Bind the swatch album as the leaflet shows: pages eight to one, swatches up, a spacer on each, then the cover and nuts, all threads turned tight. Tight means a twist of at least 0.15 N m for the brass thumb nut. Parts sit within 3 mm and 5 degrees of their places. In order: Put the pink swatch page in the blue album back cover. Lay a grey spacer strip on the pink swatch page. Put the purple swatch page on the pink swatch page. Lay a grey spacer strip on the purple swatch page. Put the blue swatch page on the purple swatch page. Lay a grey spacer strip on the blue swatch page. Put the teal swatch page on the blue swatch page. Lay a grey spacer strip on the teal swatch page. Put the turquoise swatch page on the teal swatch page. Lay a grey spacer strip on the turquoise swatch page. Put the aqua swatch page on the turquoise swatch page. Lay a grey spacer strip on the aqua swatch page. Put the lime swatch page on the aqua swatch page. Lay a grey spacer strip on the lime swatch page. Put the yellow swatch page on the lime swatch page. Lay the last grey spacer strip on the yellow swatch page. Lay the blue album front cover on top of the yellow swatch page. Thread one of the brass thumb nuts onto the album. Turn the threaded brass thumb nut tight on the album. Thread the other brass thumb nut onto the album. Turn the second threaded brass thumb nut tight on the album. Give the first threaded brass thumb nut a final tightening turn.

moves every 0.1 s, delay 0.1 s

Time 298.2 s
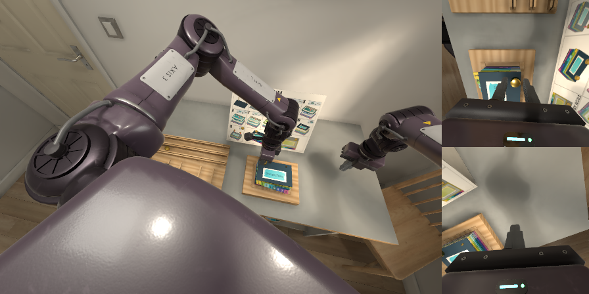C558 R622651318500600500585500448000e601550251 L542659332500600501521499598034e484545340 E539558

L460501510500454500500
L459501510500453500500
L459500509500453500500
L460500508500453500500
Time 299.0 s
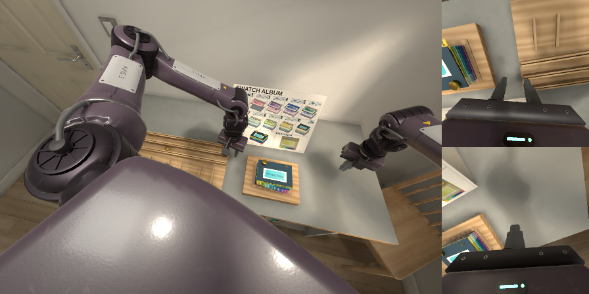C559 R622651318500600500585500448000e601551251 L506660341500600500404500527037e442552344 E539558

L460500508500453500500
L460501509500453500500
L460501508500453501500e468501487
L461502508500453501500e470500486
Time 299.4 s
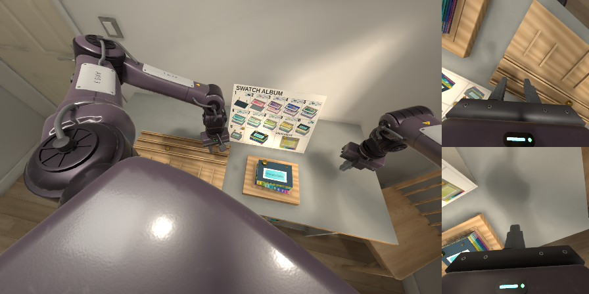C559 R622651318500600500585500448000e602551251 L488661345500600500410500457037e425553338 E539558

L461503509500453500500e471500484
L460505509500453500500e473498484
L461505509501453500500
L461504508501453500500
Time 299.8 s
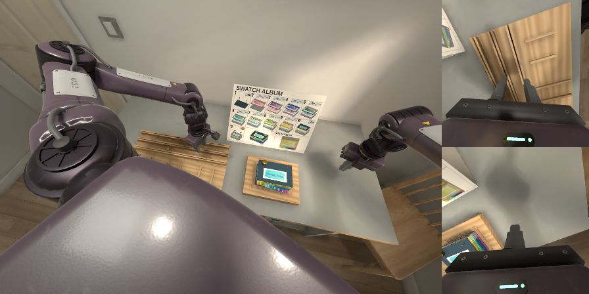C559 R622651318500600500585500448000e602551251 L471663350500600500461500408037e412553329 E539558

L461505508500453500500
L461505509500453500500
L461505509500453500500
L461504508500453500500
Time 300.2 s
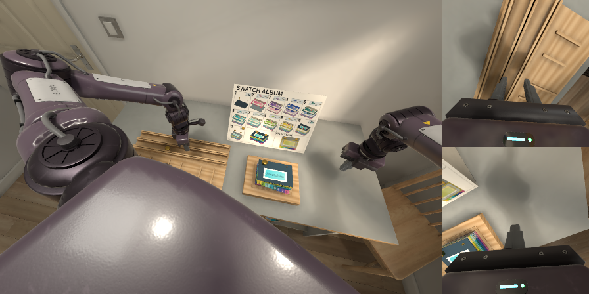C559 R622651318500600500585500448000e602551251 L454665354500600500532500405037e402552321 E539558

L461504508500453500500
L461505508500453500500
L462505509500454500500
L464508508500458500500
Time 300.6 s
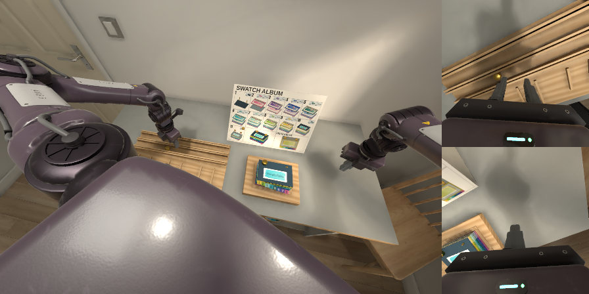C559 R622651318500600500585500448000e602551251 L437668358500600500586500449037e398551315 E539558

L468511506500465500500
L477514503501479500500
L488515502
L495510500
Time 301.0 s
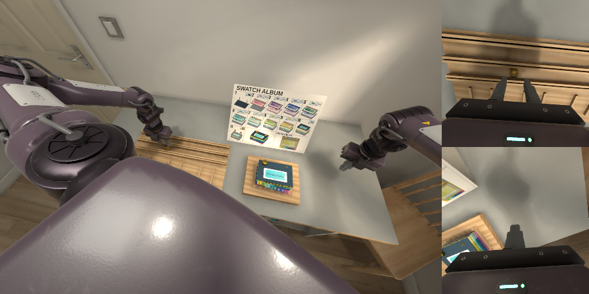C559 R622651318500600500585500448000e602551251 L426674360500600500598500481037e398551315 E539558

L499503499500500500500
L500499498
hold
hold
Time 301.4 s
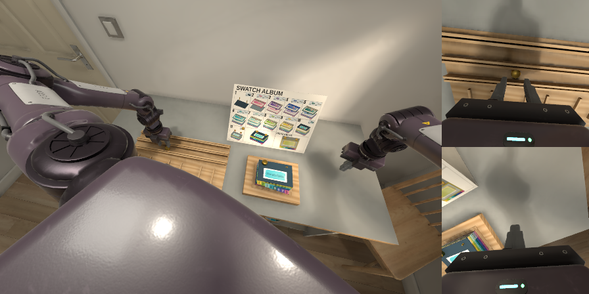C559 R622651318500600500585500448000e602551251 L426675360500600500598500481037e398551316 E539558

hold
L501499499
hold
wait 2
L501506500500501500500
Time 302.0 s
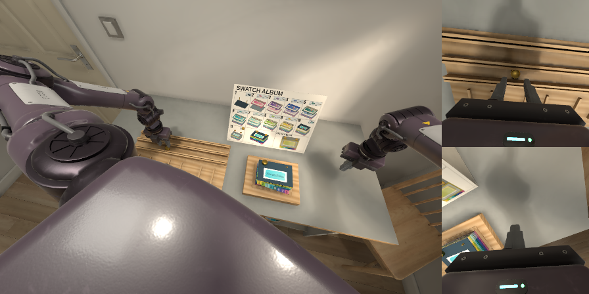C559 R622651318500600500585500448000e602551251 L426675361500600500598500481037e398551316 E539558

L501513502500502500500
L501516502
L501514500
L500510499
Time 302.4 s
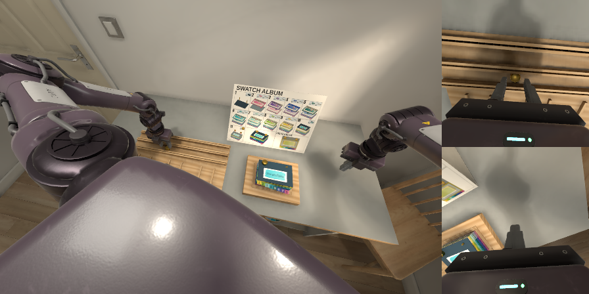C559 R622651318500600500585500448000e602551251 L427681362500600500598500480037e402553320 E539558

L500506498
L500505498
L500504499
L500502499
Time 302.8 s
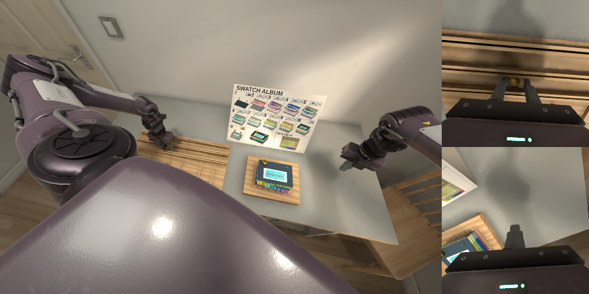C559 R622651318500600500585500448000e602551251 L426684361500600500598500480037e404554322 E539558

hold
hold
L500499499500500500463
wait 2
L501500499
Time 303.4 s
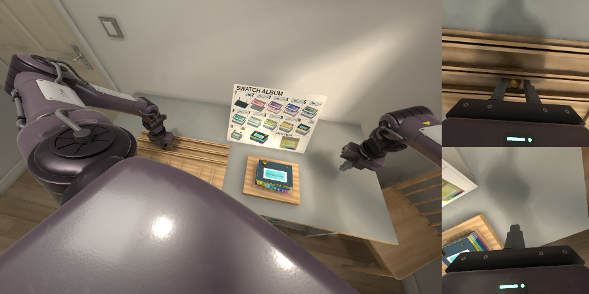C559 R622651318500600500585500448000e602551251 L426685362500600500598500480037e404555322 E539558

hold
hold
hold
hold
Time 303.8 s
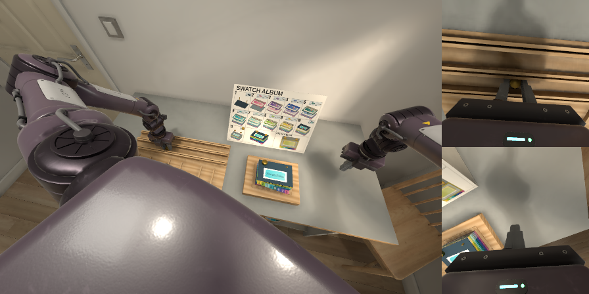C559 R622651318500600500585500448000e602551251 L427685362500600500598500480025e404555322 E539558

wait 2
L500486498
L504475497
L517473494500501500500
L533477491500503500500
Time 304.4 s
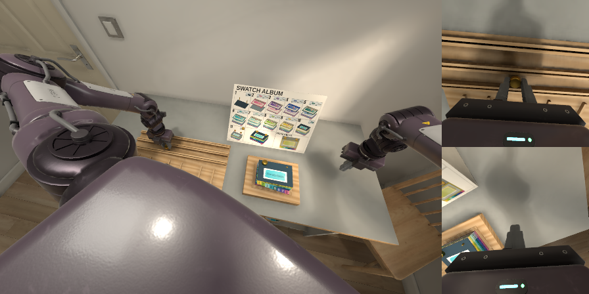C559 R622651318500600500585500448000e602551251 L430677361500600500598500479025e401552318 E539558

L544482489500503501500
L550485488500503501500
L551487488500504500500
L550487487500504500500
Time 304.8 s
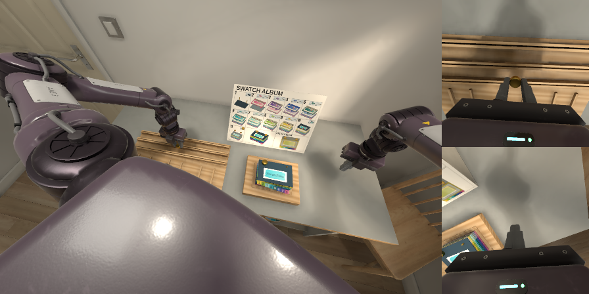C559 R622651318500600500585500448000e601551251 L450671356500600500597501474025e404553322 E539558

L550487486500504500500e523503522
L551486487500503500500e528501524
L551486488500503500500
L550487486499504500500
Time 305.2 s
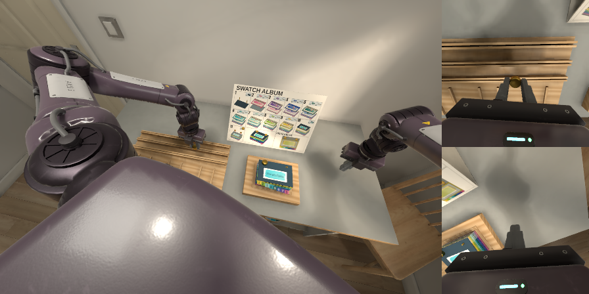C559 R622651318500600500585500448000e602551251 L473665351499600500595501469025e414554331 E539558

L550487487500504499500
L551487487500504499500
L551488487500504500500
L551489487500503500500e549500518
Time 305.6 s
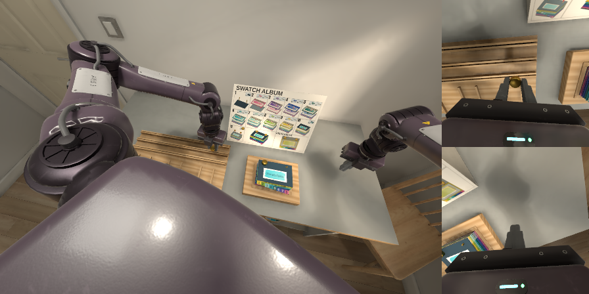C559 R622651318500600500585500448000e602551251 L495660346500600500593500463025e430556340 E539558

L551490487500503500500
L551492487500504500500
L552494486500504500500
L552495486500504500500
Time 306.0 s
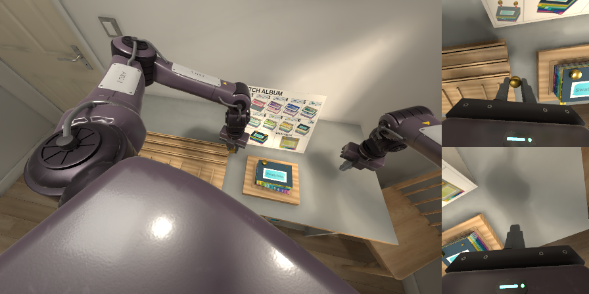C559 R622651318500600500585500448000e601551251 L517657341500600500591500458025e451557345 E539558

L551496486500503500500e554504499
L552497487501503499500e554503495
L552498487501504499500e554503491
L551498487500504499500e551503488
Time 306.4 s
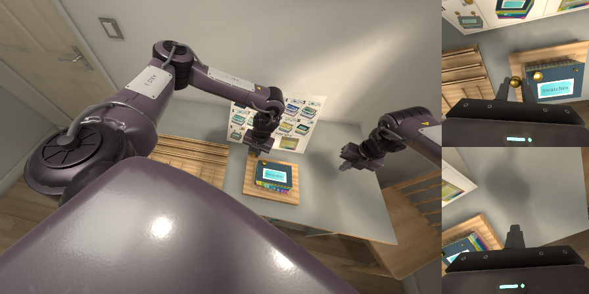C559 R622652318500600500585500448000e601551251 L540657336500600500588500453025e473558343 E539558

L551498487500504500500e552503483
L550498487500503500500e553504478
L549497487500503499500e550503475
L544499488501503499500
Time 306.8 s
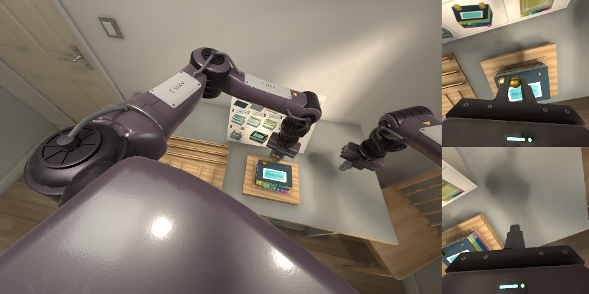C559 R622652318500600500585500448000e601551251 L560656331499600499586500449025e489559337 E539558

L533502491501502499500
L522503494
L510502498
hold
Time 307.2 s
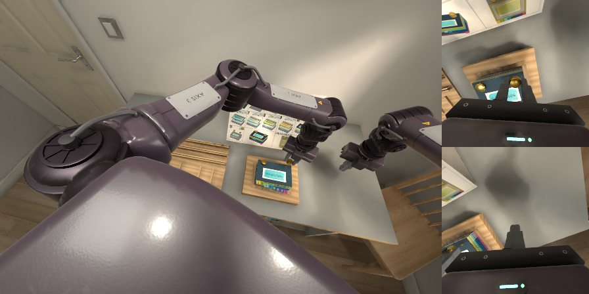C559 R622652318500600500585500448000e601551251 L574657328500600500585500447025e504560328 E539558

L498499500
hold
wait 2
L498499499
L497499500
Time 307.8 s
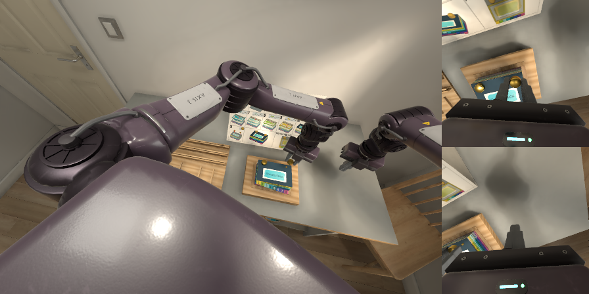C559 R622652318500600500585500448000e601551251 L574657328500600500585500447025e505561327 E539558

hold
hold
L498499499
hold
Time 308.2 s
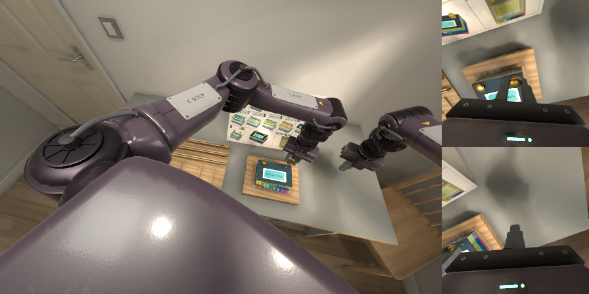C559 R622652318500600500585500448000e601551251 L574657329500600500585500447025e504561327 E539558

L497502498
L495507495
L494510494
L494510495
L496508497
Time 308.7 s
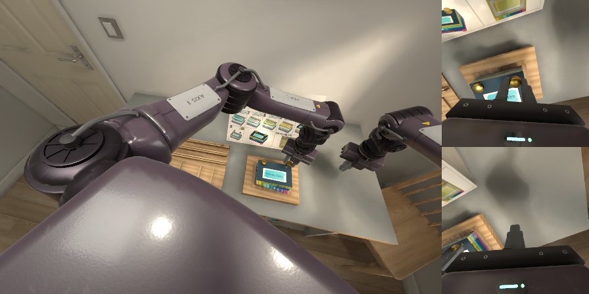C559 R622652318500600500585500448000e601551251 L573660327500600500585500447025e504562328 E539558

L497506498
L498505499
L499505499
L499504499
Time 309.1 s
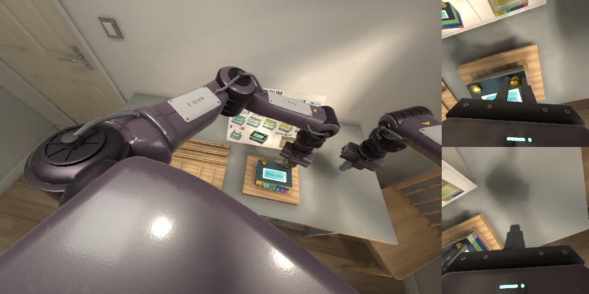C559 R622652318500600500585500448000e601551251 L572663326500600500585500447025e504564327 E539558

hold
hold
L498500499500523500500
L498500498500547500500e509489497
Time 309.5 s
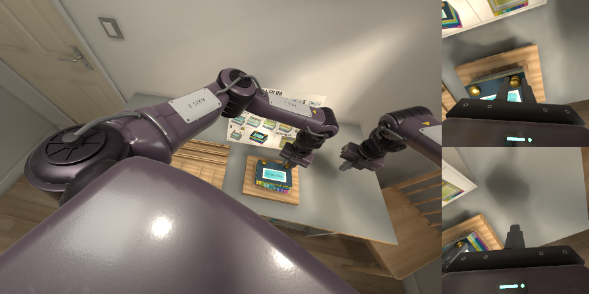C559 R622652318500600500585500448000e601551251 L572664327500600500585500447025e504565327 E539558

L498500498500555500500
L498500498500555500500
L498500498500555501500e509488493
L498500498500555501500
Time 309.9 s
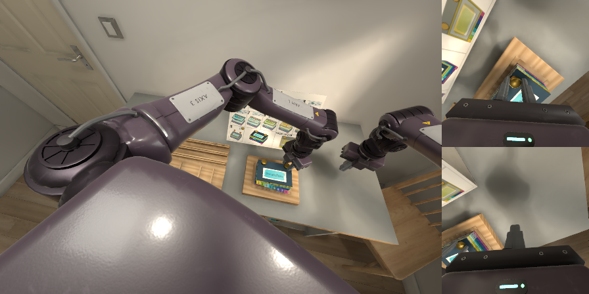C559 R622651318500600500585500448000e601551251 L572664326500600500526500403025e506559327 E539558

L498500498500555500500
L498501498500556500500
L498501498500555500500e505500496
L498501498500555500500e502505498
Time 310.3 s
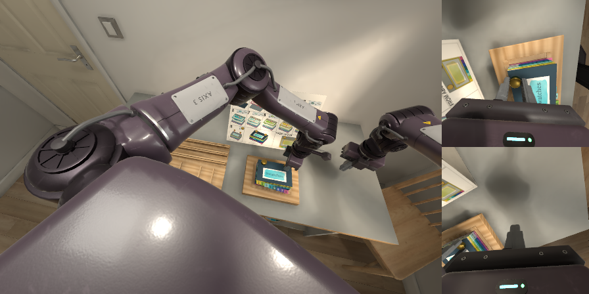C559 R622651318500600500585500448000e601550251 L572664326500600500436500423025e509553325 E539558

L498501499499555500500e502505498
L497501499499555500500e502505499
L497501499500555500500e503502498
L497501499500555500500e503503498
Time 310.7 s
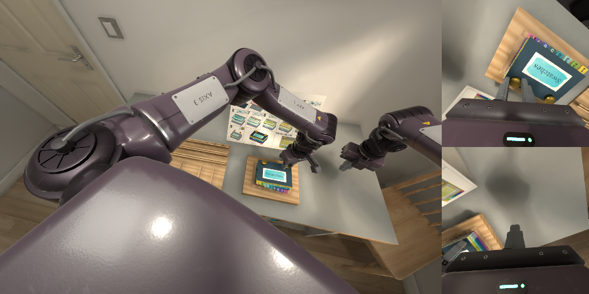C559 R622651318500600500585500448000e601551251 L572664326500600500400500495025e509553325 E539558

L497501499500555500500e503503498
L497501499500555500500e503504498
L497501499500556500500e504503498
L497501499500555500500e502503498
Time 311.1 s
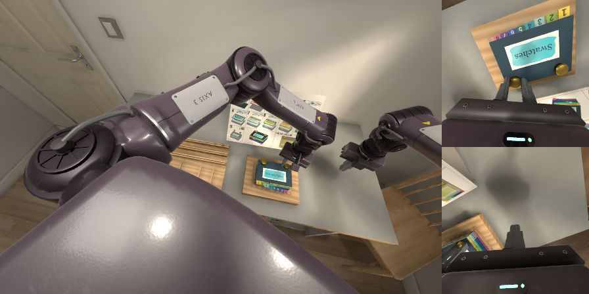C559 R622651318500600500585500448000e601551251 L572664326500600500422500563025e508553325 E539558

L498501499500555500500e504505498
L498501499500555501500e502506496
L498501499500555500500e503505498
L498501499499555500500e502502497
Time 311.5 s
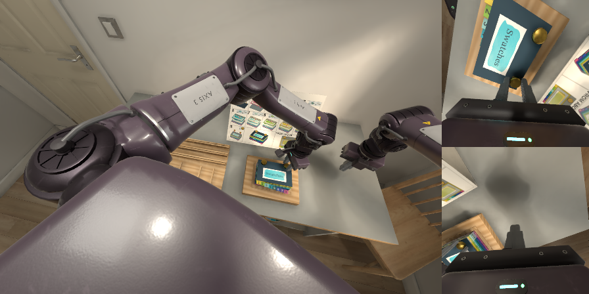C559 R622651318500600500585500448000e601551251 L572664326500600500506500600025e509553325 E539558

L498501499500555500500e502504498
L498501499500556500500e503505498
L498501499499555500500e505502497
L498501499500555500500
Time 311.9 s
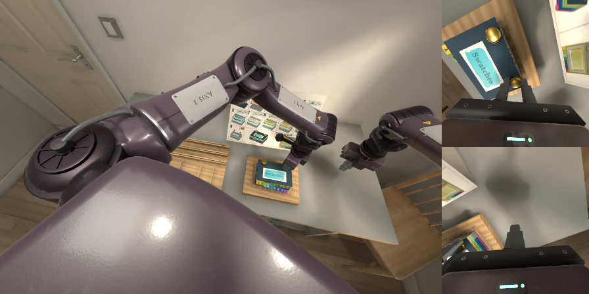C559 R622651318500600500585500448000e601551251 L572664326500600500578500562025e509552325 E539558

L498501499500555500500
L498501499500551501510
L498501499500532501508
L498501499500511500500
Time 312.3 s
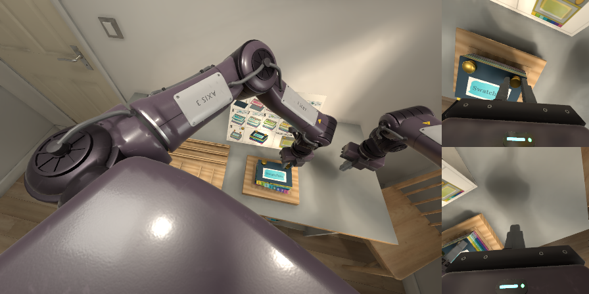C558 R622651318500600500585500448000e601551251 L572664327500600500600500491025e512547322 E539558

L498501499500502500500
hold
hold
hold
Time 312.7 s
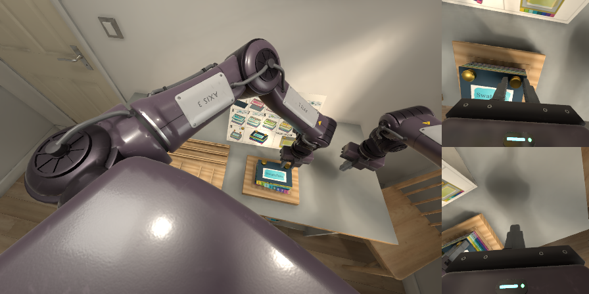C559 R622651318500600500585500448000e601551251 L572665326500600500599500486033e512547322 E539558

hold
L498499499500476500500
L498499499500452500500
L498499500500444500500
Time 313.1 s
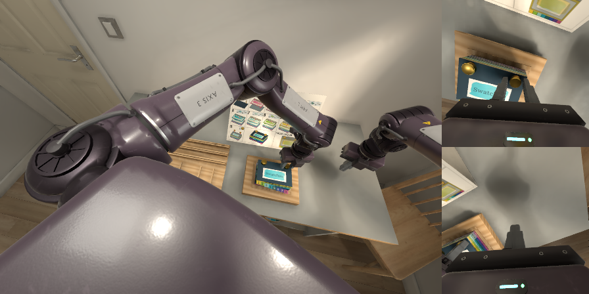C558 R622651318500600500585500448000e601551251 L572665326499600500598501522033e510550323 E539558

L499499500500444500500
L498500500501444500500
L498500500501443500500
L499499499500444500500
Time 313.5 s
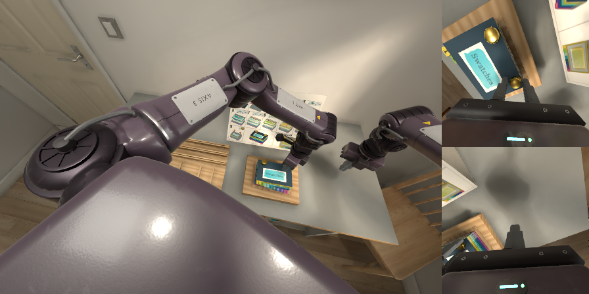C559 R622651318500600500585500448000e601551251 L572665326500600500547500588033e507557326 E539558

L498499499500444500500
L498499499501444500500
L499499499501444500500
L499499500500443500500
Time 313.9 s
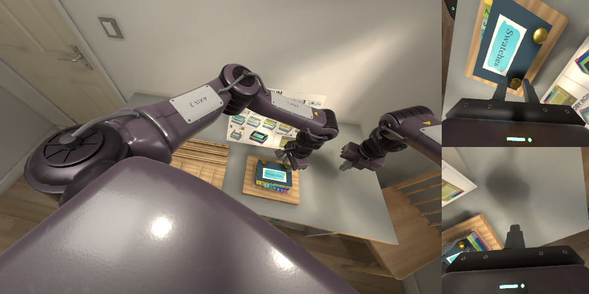C559 R622651318500600500585500448000e601551251 L572664326500600500465500594033e505564327 E539558

L498500499500443500500
L498500499500444500500
L498499499501444500500
L498499500501444500500
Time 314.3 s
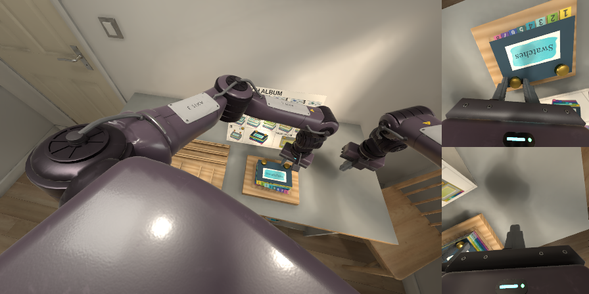C559 R622651318500600500585500448000e601551251 L572665326500600500406500534033e503570326 E539558

L499499499500444500500
L498500499500444500500
L498500499500444500500
L499499500500443500500
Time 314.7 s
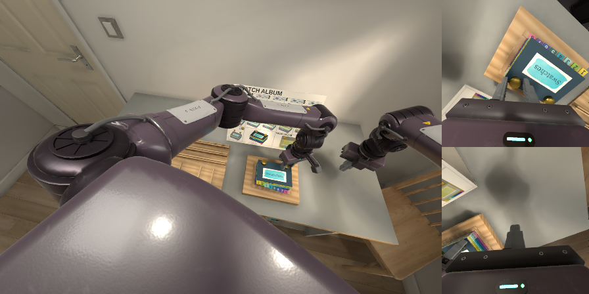C559 R622651318500600500585500448000e601551251 L572665326500600500408500461033e501574326 E539558

L499499499500443500500e502504496
L498499498501444500500
L499498499501444500500e504500497
L498499499500444500500
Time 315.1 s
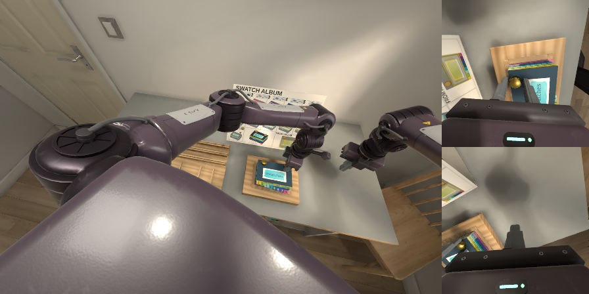C559 R622651318500600500585500448000e601551251 L572665326500600500469500405033e500577325 E539558

L499499500500444500500e504500497
L498500499500444500500
L499499499500444500500e503499497
L498499499500443500500
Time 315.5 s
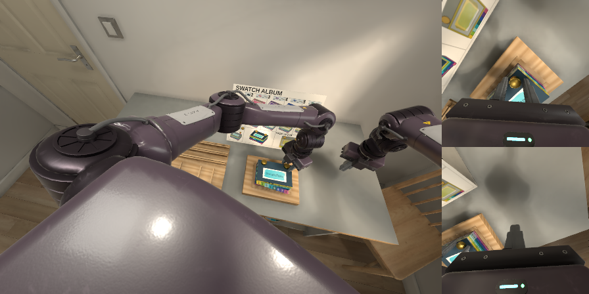C559 R622651318500600500585500448000e601551251 L572665326500600500560500420033e501578324 E539558

L498498500500446500467e502502497
L497500499500460500500
L499499500500475500500
L499499499500488500500
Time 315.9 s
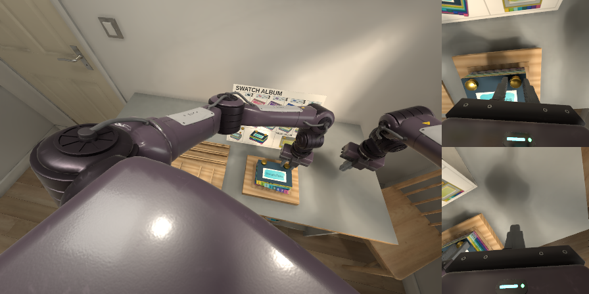C559 R622651318500600500585500448000e601551251 L572665326499600500595500470033e500579324 E539558

hold
hold
hold
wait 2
L498499499500524500500
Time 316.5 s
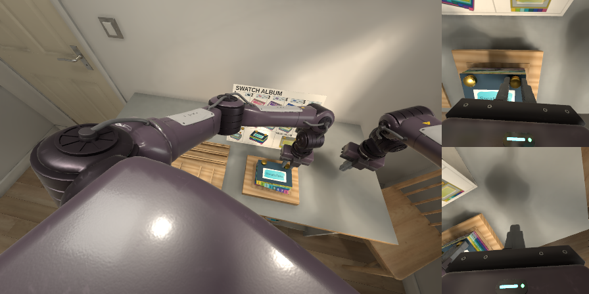C559 R622651318500600500585500448000e601551251 L572665326499600500596501473024e500580323 E539558

L498500499500549500500
L498500499500557500500
L498500499500557500500
L498500499500558500500e507488501
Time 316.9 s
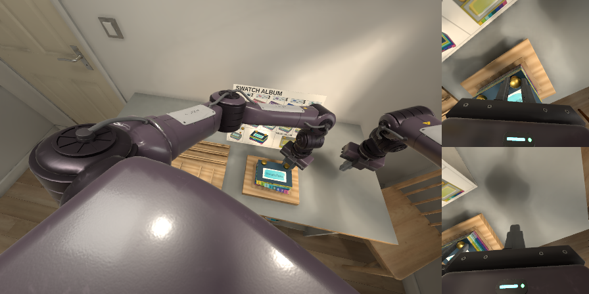C559 R622651318500600500585500448000e601551251 L572665326500600500548500412024e501576325 E539558

L498500499499558500500
L498500499499558500500
L498500499500557500500
L498500499500558500500
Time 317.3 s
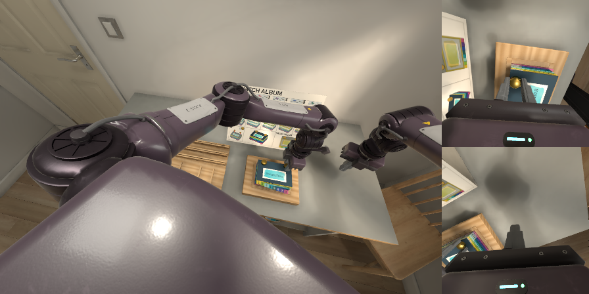C559 R622651318500600500585500448000e601551251 L572665326500600500463500407024e502571326 E539558

L498500499500558500500
L498500499500558500500e508486498
L498500499500558500500
L498500499500558500500
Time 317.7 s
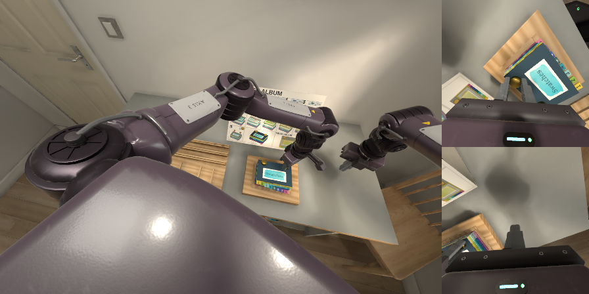C559 R622651318500600500585500448000e601551251 L572665326500600500405500469024e504565327 E539558

L498500499500557500500
L498500499500557500500
L498500499500558500500e510485495
L498500499500558500500
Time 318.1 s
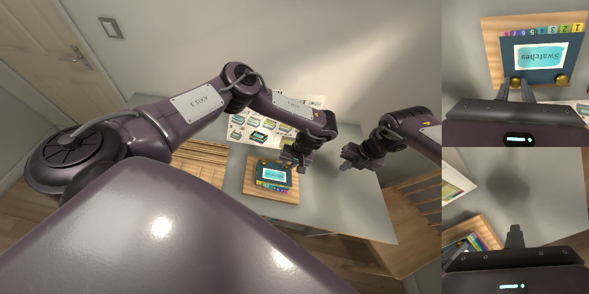C559 R622651318500600500585500448000e601551251 L572665326500600500415500553024e506559326 E539558

L498500499500558500500
L498500499500558500500e508491494
L498500499500558500500e505499496
L498500499500557500500e503502497
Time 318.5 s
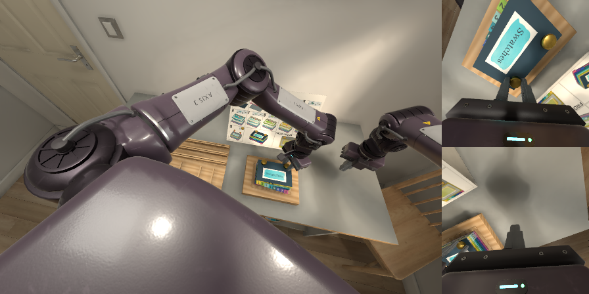C559 R622651318500600500585500448000e601551251 L572665326500600500487500599024e508554325 E539558

L498500499500557500500e504502497
L498500499500558500500e504501497
L498500499500558500500e503504498
L498500499500558500500e503504498
